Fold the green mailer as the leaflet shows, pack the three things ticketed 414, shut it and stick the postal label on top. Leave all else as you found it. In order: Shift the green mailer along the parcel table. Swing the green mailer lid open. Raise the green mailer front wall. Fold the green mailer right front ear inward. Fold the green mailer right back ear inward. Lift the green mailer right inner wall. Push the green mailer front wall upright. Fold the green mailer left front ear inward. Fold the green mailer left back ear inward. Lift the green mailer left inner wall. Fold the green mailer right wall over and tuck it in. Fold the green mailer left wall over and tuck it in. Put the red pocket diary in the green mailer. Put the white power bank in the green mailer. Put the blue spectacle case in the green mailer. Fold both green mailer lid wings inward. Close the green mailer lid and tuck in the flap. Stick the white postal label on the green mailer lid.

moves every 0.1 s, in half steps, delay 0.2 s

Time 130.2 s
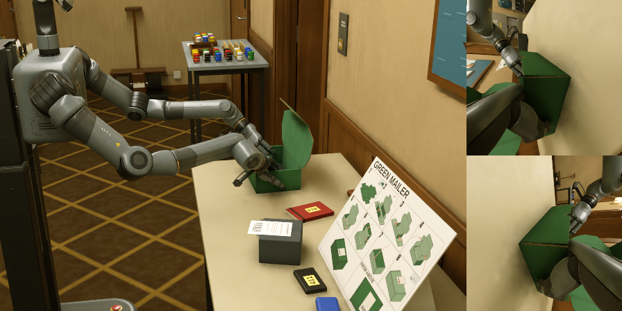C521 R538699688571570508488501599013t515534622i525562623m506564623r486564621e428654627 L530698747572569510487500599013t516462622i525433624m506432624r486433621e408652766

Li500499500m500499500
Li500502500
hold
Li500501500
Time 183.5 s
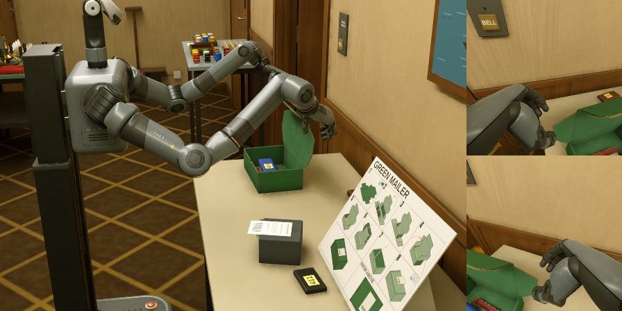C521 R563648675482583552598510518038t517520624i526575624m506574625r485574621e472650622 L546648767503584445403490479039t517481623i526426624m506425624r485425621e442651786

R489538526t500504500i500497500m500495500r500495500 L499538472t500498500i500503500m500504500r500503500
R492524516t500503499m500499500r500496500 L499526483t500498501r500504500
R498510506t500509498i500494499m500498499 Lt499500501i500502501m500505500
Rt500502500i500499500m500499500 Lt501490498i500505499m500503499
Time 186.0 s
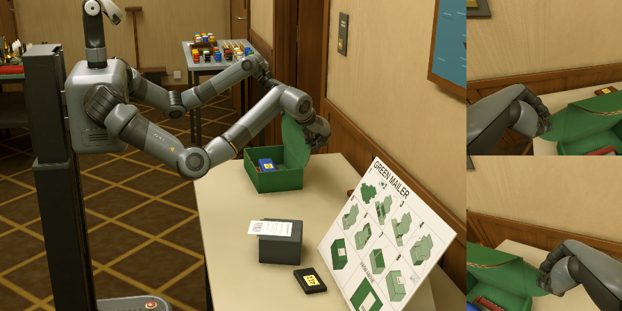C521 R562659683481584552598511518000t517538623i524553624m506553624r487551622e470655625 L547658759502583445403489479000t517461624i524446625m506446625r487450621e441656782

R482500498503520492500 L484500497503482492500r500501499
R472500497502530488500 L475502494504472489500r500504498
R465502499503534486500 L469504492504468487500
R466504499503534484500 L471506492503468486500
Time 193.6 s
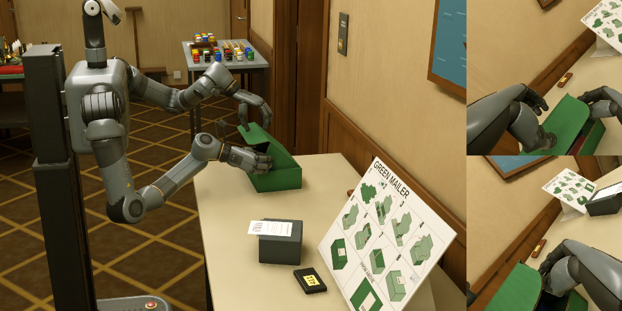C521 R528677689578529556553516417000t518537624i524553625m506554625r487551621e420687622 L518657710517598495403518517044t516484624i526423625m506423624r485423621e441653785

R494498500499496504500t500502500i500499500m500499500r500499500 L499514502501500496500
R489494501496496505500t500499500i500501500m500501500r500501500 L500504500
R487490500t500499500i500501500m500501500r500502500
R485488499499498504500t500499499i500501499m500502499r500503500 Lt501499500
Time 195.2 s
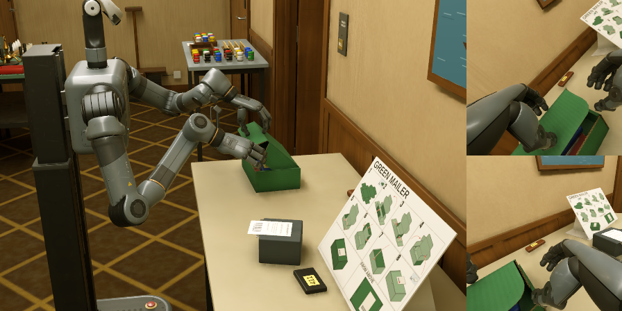C521 R517670679552567553574497432045t516515623i526577625m506577624r485577621e424684610 L517660711520598496404521517044t517483624i526423624m506423624r485423621e438656786

R517494476475476506500
R518494479476474509500
R521494482480470510500 Li500500501
R524496485484468511500e532466467 Lt499500501
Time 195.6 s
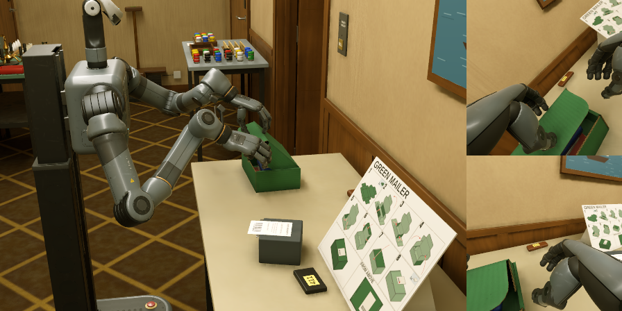C521 R520669673539580546585489449045t516516623i526577625m506577624r485577621e429679603 L517660711521598496404521517044t517484623i526423624m506423624r485423621e438656786

R526498486485468514500
R527500488485470514500
R528500492487470515500
R529502495487468515500
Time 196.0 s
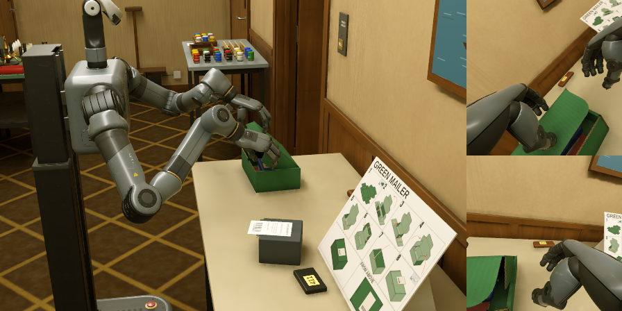C521 R524668670520588542596492472045t516516623i526577625m506577624r485577621e437672596 L517660711521598496404521517044t517483624i526423625m506423624r485423621e438656786

R530502493485468512500
R529502495485468512500
R529500495485468514500
R524502498485468514500
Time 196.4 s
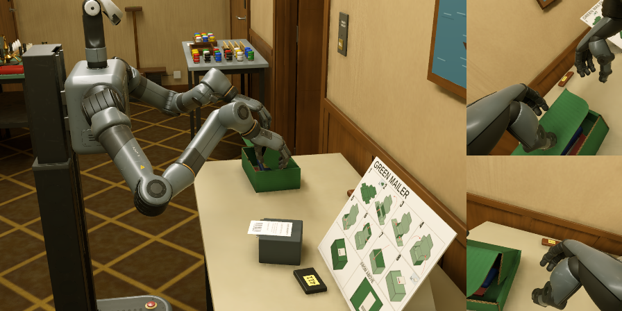C521 R530669668502594535600500496045t516516623i526577625m506577624r485577621e445665594 L517660711521598496404521517044t517483624i526423625m506423624r485423621e438656786

R521504501485468512500 Lt501500499
R518504502488470511500
R516502503490470509500
R511504504494468504500
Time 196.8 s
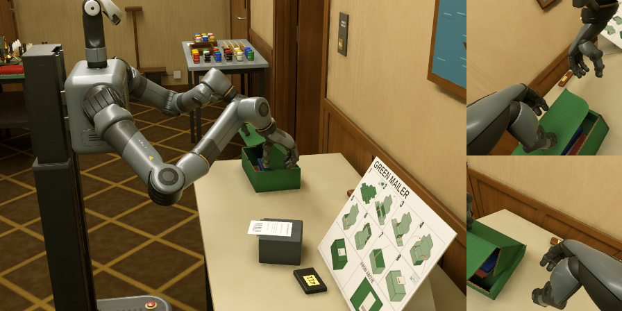C521 R534670668485596523598510519045t516516623i526577625m506577624r485577621e454658595 L517660711521598496404521517044t517483623i526423625m506423624r485423621e438656786

R508504503502468494500
R506504502509468486500 Lt500500501
R503504503513468485500 Lt499500501i500500499
R503504505513468485500
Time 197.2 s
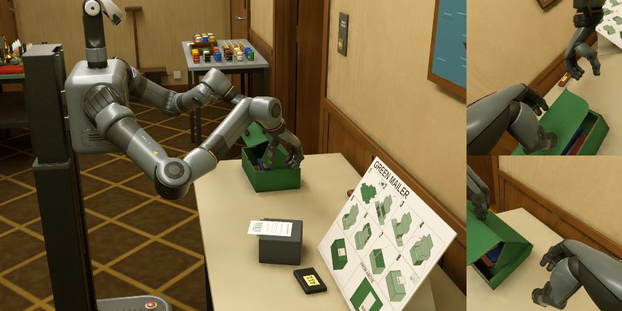C521 R536671668481597517590511541045t516516623i526577625m506577624r485577621e459654596 L517660711521598496404521517044t517484623i526423625m506423624r485423621e438656786

R503506505513468485500
R503506505513468485500
R500506506513468485500 Li500500501
R497504508513468485500
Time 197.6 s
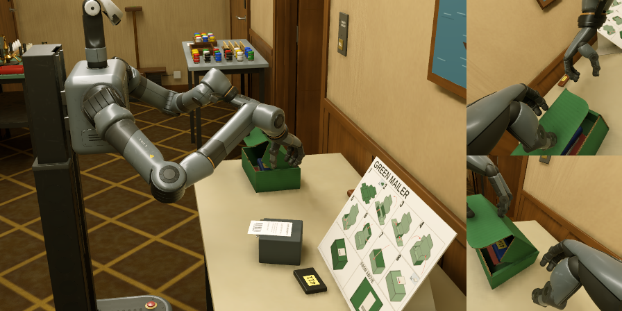C521 R537671669487597522578496563045t516516623i526577625m506577624r485577621e456656595 L517660711520598496404521517044t517483624i526423624m506423624r485423621e438656786

R497506508513468485500
R497506508513468485500
R498506506513468485500
R497504508513468485500
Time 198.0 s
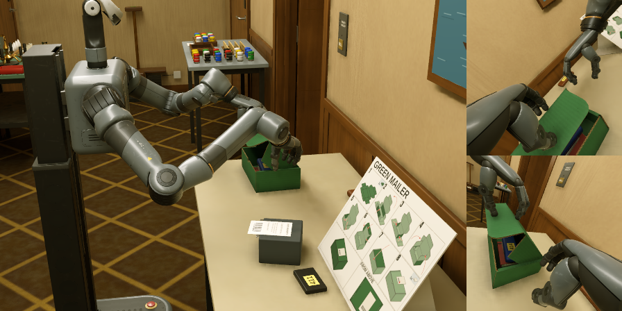C521 R537673671491595529559482578045t516516623i526577625m506577624r485577621e454658595 L517660711521598496404521517044t517483624i526423625m506423624r485423621e438656786

R497506508513468487500
R497506508511468487500
R497506508511468485500
R499506508513468485500 Li500501499
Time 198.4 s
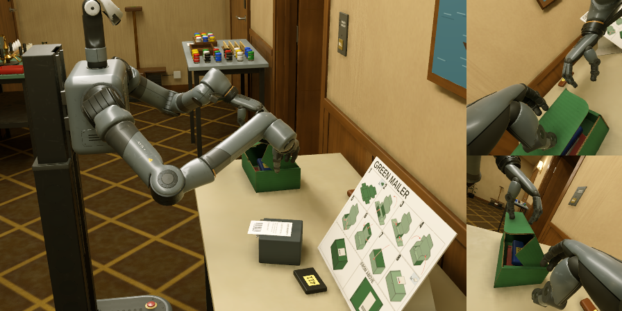C521 R537674673493593536537469587045t516516623i526577625m506577624r485577621e455659597 L517660711521598496404521517044t517483624i526423625m506423624r485423621e438656786

R499508508513468485500
R497508509513466485500 Lt500501499
R497510509511466485500
R498516512511470487500
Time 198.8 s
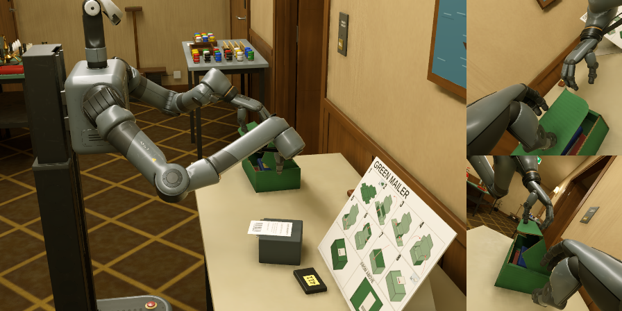C521 R536675675494590544511457590045t516516623i526577625m506577624r485577621e458659602 L517660711521598496404521517044t517484624i526423624m506423624r485423621e438656786

R496526518510478491500 Li500500501
R496530518506486494500
R496518511501492496500 Lt500499500
Lt500499501
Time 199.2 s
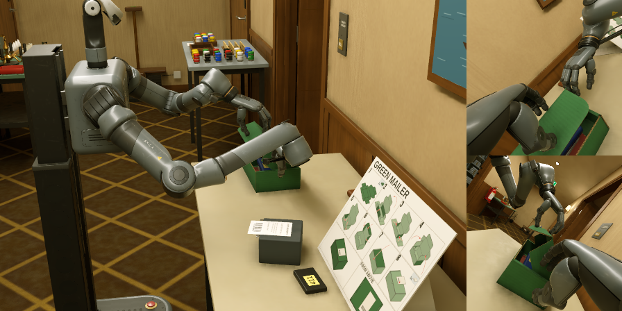C521 R535679678493587549489450586045t516516623i526577625m506577624r485577621e461659607 L517660711521598496404521517045t517484623i526423625m506423624r485423621e438656786

R500500500
hold
R499506504
R491524514500502500500
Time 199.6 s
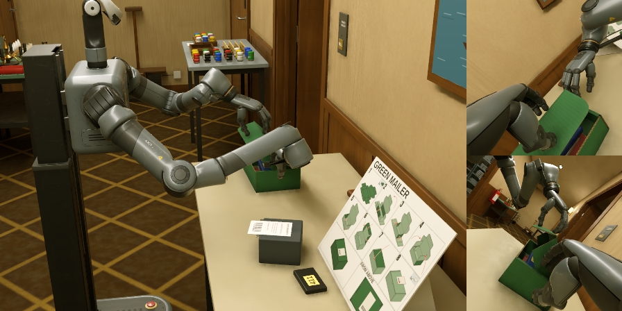C521 R535681679493587549487450586045t516516623i526577625m506577624r485577621e462659609 L517660711521598496404521517044t517483624i526423625m506423624r485423621e438656786

R487540519500504500500
R491542514
R495534509 L501506503i500501499
R499522504m500501501 L503520505501502496500
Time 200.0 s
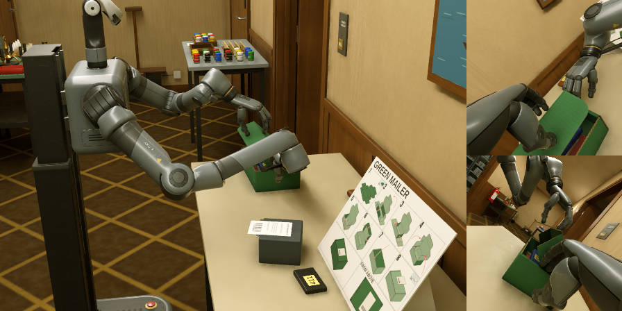C521 R534686682494587549488450586044t516516623i526577625m506576624r485577621e460662610 L517660711520598496404521517044t516484624i526423625m506423624r485423621e438656786

L508536507501504490500
L514542509503502486500
R498518506i500498500 L518542510504500482500t500499499
Rm500500502 L520542509504500480500
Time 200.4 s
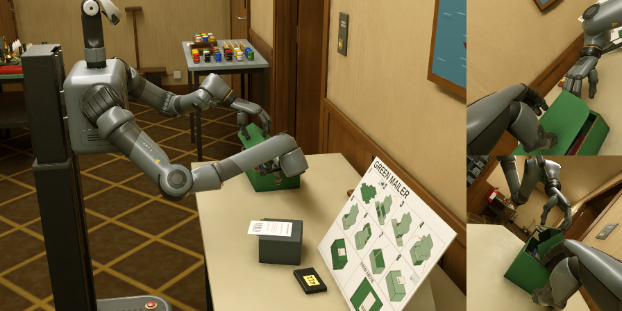C521 R533687682494586551488448585046t516516623i526579624m506577624r485577621e459663610 L518664711525597496405526519045t517484624i526423624m506423624r485423621e435657787

Ri500497501 L516536508504500482500
L511524506502500488500t499497500i500500501r500503500
Ri500497500 Lt499493500i500502500m500502500r500505500
Li500503500
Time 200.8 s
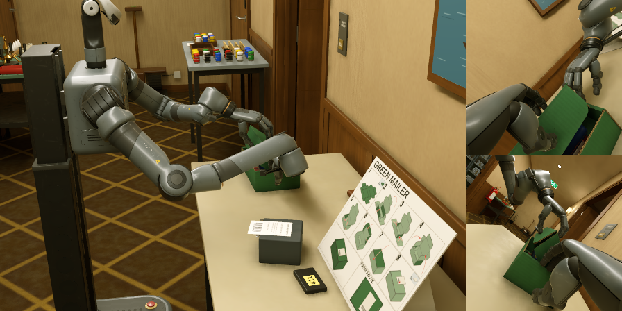C521 R533687682495586551488448585045t516516623i526578625m506577624r485577621e459663610 L521671712538593499409537519045t518485623i526423624m506423624r485423621e430661788

L508506503
hold
Lt500497500i500502500
Rm500502502 L507506504t500498500i500501500m500499500
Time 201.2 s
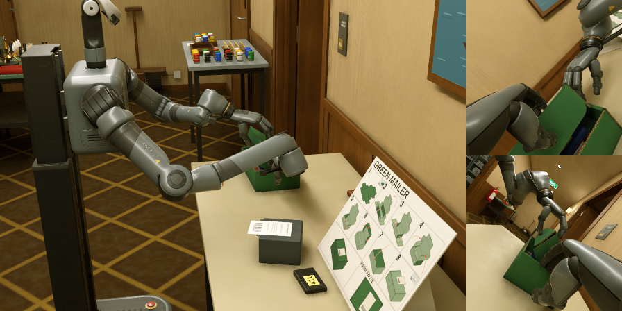C521 R533687682495586552488448585044t516516623i526577625m506576624r485577621e459663610 L521671712539592498410538519042t517483623i526423624m506425624r485428621e429662788

L500518506503498492500t500499500
L491536508504498480500t500499500i500500501
L483544507504498476500t499500500m500499500
Ri500497499m500502502 L480540508504500480500
L481528513503500497500i500502499
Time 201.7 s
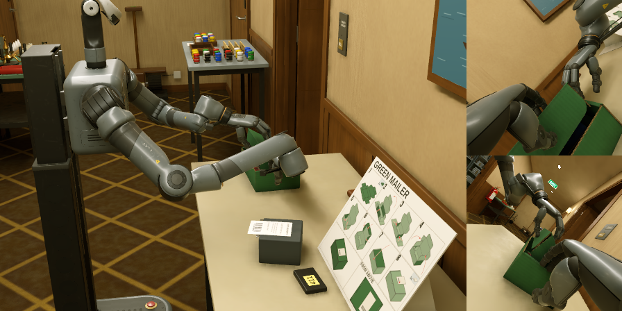C521 R533687682495585552488448585044t516516623i526577625m506576624r485577621e459663610 L519675712547588500413546519044t518483624i526422625m506424624r485428621e425664788

Rm500502501 L484510518502498520500e506484515
L488500517499498535500t500495500i499507499m500501500e525474513
Rm500501501 L492504512497498541500t500494499e531476508
L496510507495498540500i499507500m500503500e532480500
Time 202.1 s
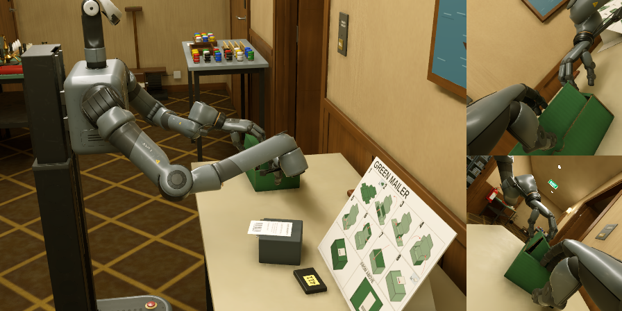C521 R533687682494585552488448585045t516516623i526578624m506578625r485577621e459663610 L515678714544590502412543519047t517483624i527418625m506421625r485428621e420666790

Rm500500501 L499512504494500532500t500503500i500505500m500501500r500495500
Ri500496500 L501508503
Rm500499501 Li500504500
hold
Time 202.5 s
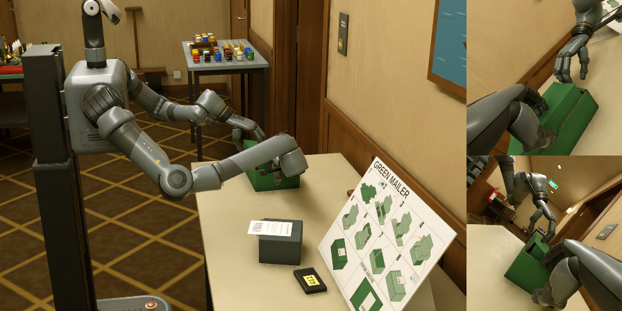C521 R533687682494586552488448585046t516516623i526578624m506578625r485577621e459663610 L513679715521598499404521517042t517480623i526421625m506423625r485425621e426662790

R502502501500500500500i500495500
L504502501i500505499
hold
Li500504499
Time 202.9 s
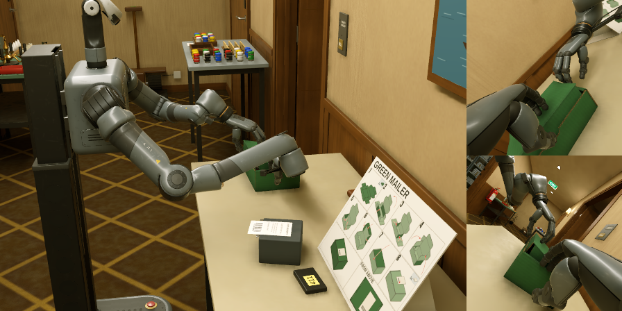C521 R533687682494585552488447584044t516516623i526576625m506577625r485577621e459663610 L513680715521598498404521517044t517483623i526422625m506423625r485423621e426662790

Ri500498500m500501499
R502508501496500501500 L502502501499500502500
R502520501493500502500i500499500 L502506501499500510500i500502500
R502528501493500502500 L502510501496500518500i500501500
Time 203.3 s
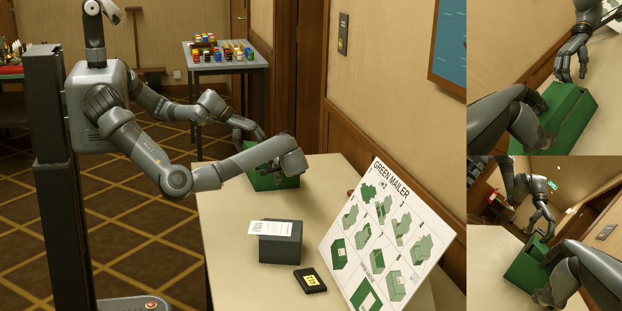C521 R533687682494585552488448584044t516516623i526575625m506577625r485577621e459663610 L513680716521598498404521517043t517483623i526425624m506423625r485423621e426661790

R501528503493500502500 L504518499495500528500
R502512501m500498500 L506524500494500532500
R505476491 L506526502495500528500
R507440479i500495500m500497500 L505514504496504518500t500496500i500503500m500504500r500504500
